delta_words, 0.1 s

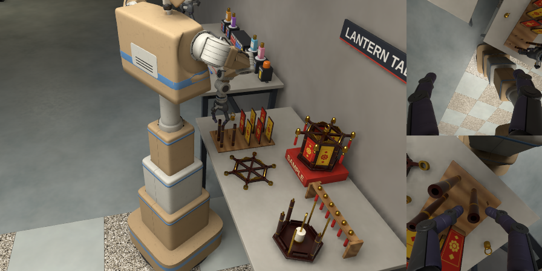R 121 1090 1514, 0 100 0, -78 0 63, 36, tips 0 -26 146, 0 26 147. L -74 660 1805, 0 100 0, 67 0 -74, 126, tips 0 75 146, 0 -74 147. Base. Camera 1231, 1 62 79, 100 -2 0

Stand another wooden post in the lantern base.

R up 1 near 1t500500500i500500500 L tipaway 0 B500500500
